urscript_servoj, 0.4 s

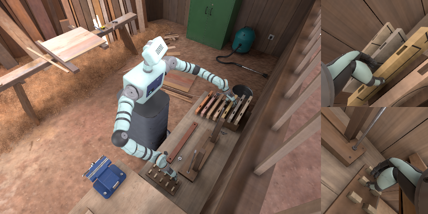R joints 78 78 -106 97 43 -30 89, 538 -373 73, 0 0 -100, 100 0 0, 22, tips 12 22 104, 18 57 105, 4 56 105. L joints 35 55 -16 88 63 -68 40, 609 385 149, 12 0 -99, -99 0 -12, 39, tips 13 -13 104, 18 -65 106, 4 -65 105. Torso joints 215. Base. Camera 710 -736 1286, -38 51 -77, 80 60 0
servoj([1.3675, 1.3543, -1.8474, 1.6965, 0.7560, -0.5222, 1.5482]) # right
rq_move(185) # right
set_thumb([0.012, 0.022, 0.104]) # right
set_index([0.018, 0.057, 0.105]) # right
set_middle([0.004, 0.056, 0.105]) # right
servoj([0.6121, 0.9565, -0.2837, 1.5362, 1.0918, -1.1835, 0.6927]) # left
rq_move(131) # left
set_thumb([0.013, -0.013, 0.104]) # left
set_index([0.018, -0.065, 0.106]) # left
set_middle([0.004, -0.065, 0.105]) # left
set_torso([0.215])
set_base([0.000, 0.000, 0.0000])

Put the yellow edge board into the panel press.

set_thumb([0.012, 0.022, 0.105]) # right
set_middle([0.004, 0.057, 0.105]) # right
servoj([0.5912, 0.9268, -0.2968, 1.5001, 1.0450, -1.1221, 0.6612]) # left
rq_move(129) # left
set_thumb([0.013, -0.012, 0.105]) # left
set_base([0.000, 0.000, 0.0001])
